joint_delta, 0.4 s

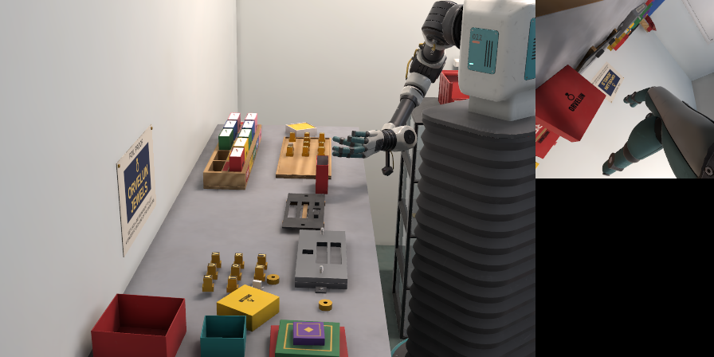R joints -55 41 111 -124 -47 63, 257 -336 135, 76 -64 12, 65 76 -1, 96, tips 15 -12 123, 24 105 125, 7 106 126, -10 40 66, -21 39 60. Torso joints 387. Base. Camera 1570 1138 738, -55 -76 -34, -81 59 0

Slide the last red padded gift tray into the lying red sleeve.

R498503498500496504500t500500500i500501500m500500500r500500500l500500500 B493492500
